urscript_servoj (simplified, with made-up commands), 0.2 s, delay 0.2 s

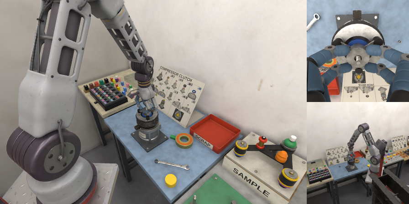R joints 27 27 122 1 31 -69, 655 -204 195, 0 1 -100, 75 66 1, 26, tips 19 -20 130, 18 21 130, -18 20 130, -18 -19 131. Torso joints 479. Base. Camera -16 -313 709, 82 9 -56, 7 -100 -6
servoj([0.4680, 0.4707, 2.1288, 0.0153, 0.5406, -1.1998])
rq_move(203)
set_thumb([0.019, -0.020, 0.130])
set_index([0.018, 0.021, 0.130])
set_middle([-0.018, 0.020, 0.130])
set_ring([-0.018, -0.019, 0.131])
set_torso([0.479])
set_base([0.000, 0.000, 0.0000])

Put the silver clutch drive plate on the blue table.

servoj([0.4681, 0.4133, 2.1163, 0.0150, 0.6093, -1.1991])
rq_move(234)
set_thumb([0.019, -0.008, 0.124])
set_index([0.018, 0.000, 0.119])
set_middle([-0.018, -0.001, 0.118])
set_ring([-0.018, 0.002, 0.118])
